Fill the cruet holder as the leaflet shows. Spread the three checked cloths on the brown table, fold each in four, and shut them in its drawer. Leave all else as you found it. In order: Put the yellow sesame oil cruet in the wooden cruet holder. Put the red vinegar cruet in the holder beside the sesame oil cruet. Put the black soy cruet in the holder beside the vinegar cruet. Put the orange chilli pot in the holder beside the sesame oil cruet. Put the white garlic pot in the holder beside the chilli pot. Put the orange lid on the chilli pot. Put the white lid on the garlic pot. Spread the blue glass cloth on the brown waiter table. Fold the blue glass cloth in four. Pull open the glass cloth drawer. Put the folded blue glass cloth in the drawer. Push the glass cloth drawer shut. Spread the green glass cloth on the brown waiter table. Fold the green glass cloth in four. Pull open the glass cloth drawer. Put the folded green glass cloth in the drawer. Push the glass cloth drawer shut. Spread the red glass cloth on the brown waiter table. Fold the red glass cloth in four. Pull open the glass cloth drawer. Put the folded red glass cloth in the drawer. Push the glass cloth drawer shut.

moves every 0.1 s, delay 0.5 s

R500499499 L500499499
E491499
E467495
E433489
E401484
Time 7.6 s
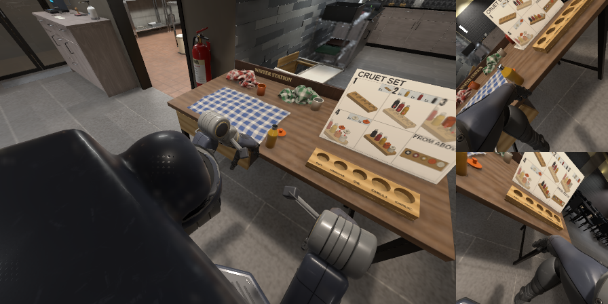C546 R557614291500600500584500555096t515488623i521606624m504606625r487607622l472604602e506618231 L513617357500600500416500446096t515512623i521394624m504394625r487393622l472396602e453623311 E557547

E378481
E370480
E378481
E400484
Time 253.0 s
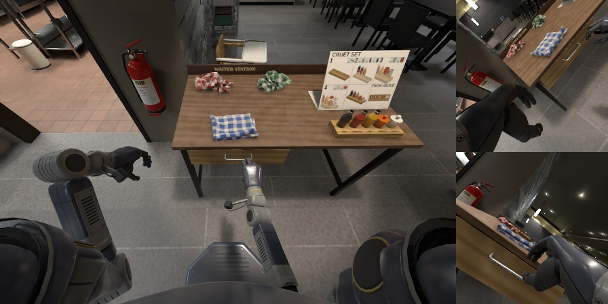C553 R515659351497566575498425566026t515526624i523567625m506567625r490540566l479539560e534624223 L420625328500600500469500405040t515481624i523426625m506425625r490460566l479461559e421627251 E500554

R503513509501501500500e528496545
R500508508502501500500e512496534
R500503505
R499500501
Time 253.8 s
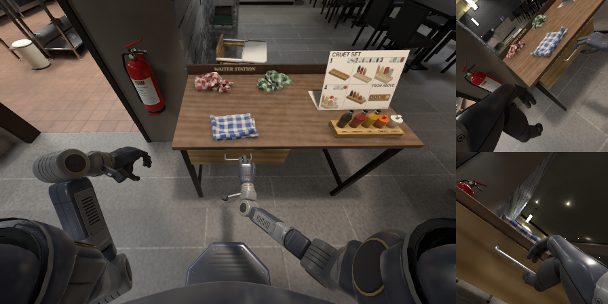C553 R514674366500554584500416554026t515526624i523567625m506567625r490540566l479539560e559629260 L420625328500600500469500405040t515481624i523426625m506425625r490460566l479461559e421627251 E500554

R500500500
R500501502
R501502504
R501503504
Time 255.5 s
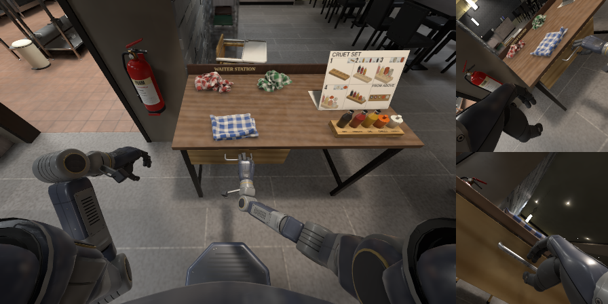C553 R514678372501554584500416554026t515526624i523567625m506567625r490540566l479539560e558627270 L420625328500600500469500405040t515481624i523426625m506425625r490460566l479461559e421627251 E500554

R501499499
hold
hold
Rt500505500i500497500m500495500
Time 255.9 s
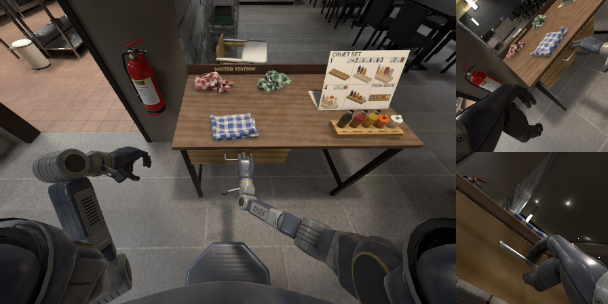C553 R514679374500554584500416554026t515526624i523567625m506567625r490540566l479539560e557626273 L420625328500600500469500405040t515481624i523426625m506425625r490460566l479461559e421627251 E500554

hold
Rt500505500i500497500m500495500
Rt500504500i500497500m500495500
Rt500504500i500497500m500495500
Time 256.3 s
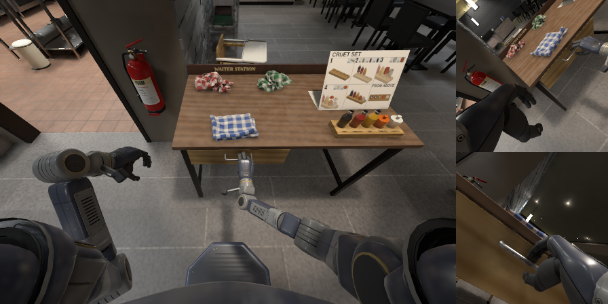C553 R514679374501554584500416554026t515526624i523567625m506567625r490540566l479539560e557626273 L420625328500600500469500405040t515481624i523426625m506425625r490460566l479461559e421627251 E500554

Rt500504500i500496500m500495500
Rt500504500i500496500m500495500
Rt500504500i500496500m500495500
Rt500504500i500496500m500495500
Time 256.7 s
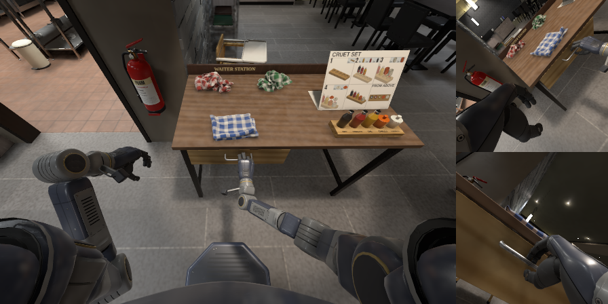C553 R514679374500554584500416554016t515532624i523564625m506561625r490540566l479539560e557626273 L420625328500600500469500405040t515481624i523426625m506425625r490460566l479461559e421627251 E500554

Rt500504500i500496500
Rt500505500i500496500
Rt499500500i500496500
Rt500499499i500496500
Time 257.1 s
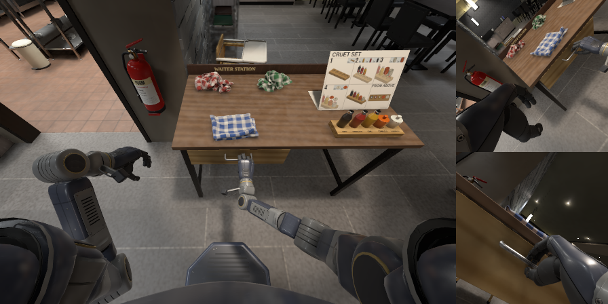C553 R514679374500554584500416554007t515536624i523560625m506556626r490540566l479539560e557626273 L420625328500600500469500405040t515481624i523426625m506425625r490460566l479461559e421627251 E500554

Rt501516494i499495498m499492496r500500499l500500499
Rt504532486i497488494m498486492r500500497l500500497
Rt506542475i495482490m498480487
Rt506539476i496481490r500500497l501501497
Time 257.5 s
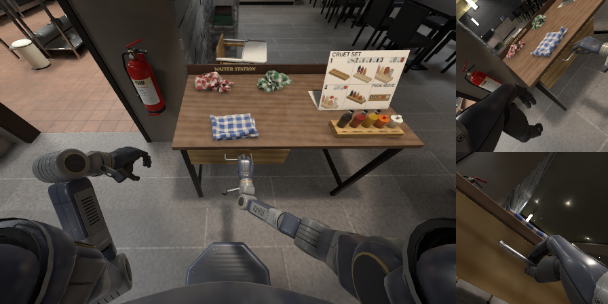C553 R514679374500554584500416554000t515540625i523555625m507552626r490540566l479539560e557626273 L420625328500600500469500405040t515481624i523426625m506425625r490460566l479461559e421627251 E500554

Rt505538477r500500497
Rt504536478r500500497l501501498
Ri497482491r500500497l500500498
Rl500500498
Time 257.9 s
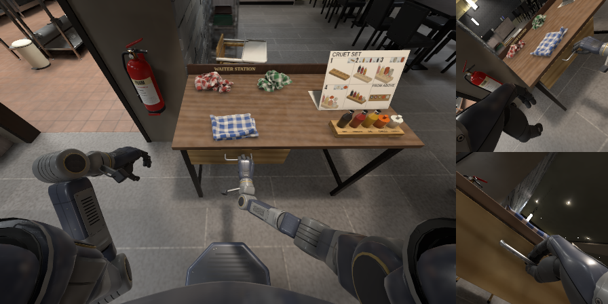C553 R514679374501555584500416555000t515543624i523553625m507550625r490540565l478540558e557626273 L420625328500600500469500405040t515481624i523426625m506425625r490460566l479461559e421627251 E500554

R500495497r500501497l500500498
R500495495l500501498
R500495493l500501498
R500495491r500501499
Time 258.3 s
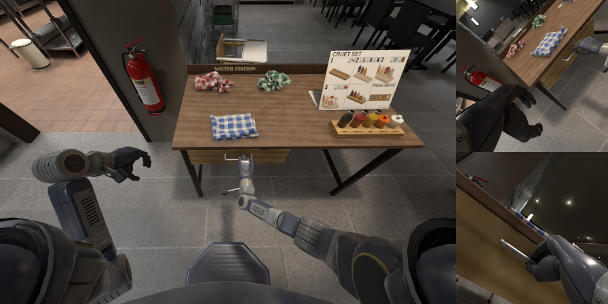C553 R514680374501555584500416555000t516545623i521552624m506547624r490540561l479541555e557626273 L420625327500600500469500405040t515481624i523426625m506425625r490460566l479461559e421627250 E500554

R500495489t505537477
R499495487
R499495486r499501499
R500495486
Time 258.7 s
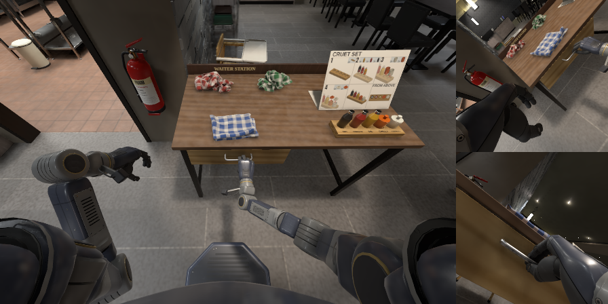C553 R514680373501555584500416555000t516545623i523552624m506547624r490541558l478541552e557626272 L420625327500600500469500405040t515481624i523426625m506425625r490460566l479461559e421627250 E500554

R500495487
R500495488
R500495488
R500495488
